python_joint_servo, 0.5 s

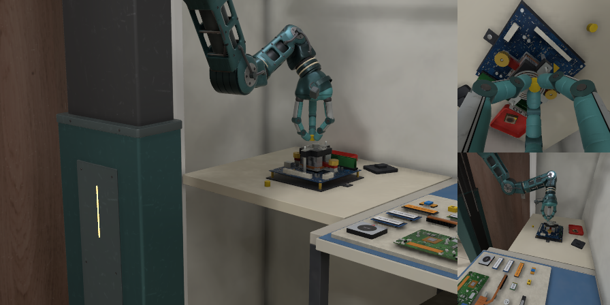R joints -8 22 87 -42 -106 -102, 502 -12 120, -1 0 -100, -11 99 0, 10, tips 0 -12 152, 12 7 152, -11 7 152. Torso joints 768. Base. Camera -990 -1037 496, 73 64 -23, 66 -75 -1
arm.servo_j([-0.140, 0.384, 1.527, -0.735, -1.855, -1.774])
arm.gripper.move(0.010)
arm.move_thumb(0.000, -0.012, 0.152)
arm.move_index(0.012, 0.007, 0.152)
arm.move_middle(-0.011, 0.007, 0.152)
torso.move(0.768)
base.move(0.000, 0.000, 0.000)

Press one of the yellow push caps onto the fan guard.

arm.servo_j([-0.121, 0.596, 1.141, -0.698, -1.708, -1.664])
arm.gripper.move(0.000)
arm.move_thumb(0.000, -0.002, 0.147)
arm.move_index(0.000, 0.000, 0.145)
arm.move_middle(0.001, -0.001, 0.144)
